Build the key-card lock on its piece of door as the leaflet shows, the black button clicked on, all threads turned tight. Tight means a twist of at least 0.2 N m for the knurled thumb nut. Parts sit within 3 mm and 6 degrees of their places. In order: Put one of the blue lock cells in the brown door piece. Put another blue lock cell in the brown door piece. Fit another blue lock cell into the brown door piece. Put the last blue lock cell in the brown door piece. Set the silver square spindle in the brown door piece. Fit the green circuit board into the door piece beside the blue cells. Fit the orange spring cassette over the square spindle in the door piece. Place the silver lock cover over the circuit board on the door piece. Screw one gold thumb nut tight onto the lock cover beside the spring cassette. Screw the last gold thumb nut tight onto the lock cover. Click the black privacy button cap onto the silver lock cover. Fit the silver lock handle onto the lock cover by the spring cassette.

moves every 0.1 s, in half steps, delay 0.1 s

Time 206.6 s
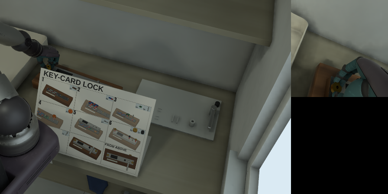C546 R420759535500600500564500577014t514531624i520562626m507559625r490543556l478542551e370644461

R498498499500526500500
R498498499500526500500i502478490
R499498497500528500500
R498498499500526500500
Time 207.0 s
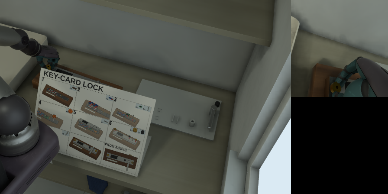C546 R420759535500600500573500568014t512531624i519562625m507559625r490543556l478542551e360653458

R498498499500522500500t512539481i498476490
R497498501500516500500
R498498499500512500500
R498498499500510500500t514538481
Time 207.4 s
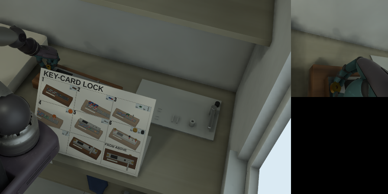C546 R420759534500600500581500558014t511532624i522562625m509560625r490543556l478542551e355661456

R500498500500510500500
R500498500500510500500t515538480m497485492
R498498499500514500500
R498498499500520500500
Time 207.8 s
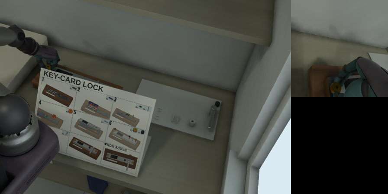C546 R420759535500600500584500554014t511532624i521561625m508560625r490543556l478542551e353664455

R498498499500520500500t516539480
R498498499500516500500
R500498500500512500500
R500498500500510500500
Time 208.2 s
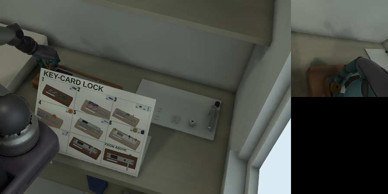C546 R420759534500600500589500547014t511532624i521562626m507560625r490543556l478542551e351668454

R500498500500510500500t517539480
R500498500499510502500
R500498500499510502500
R500498500499510502500t518539479m498484492
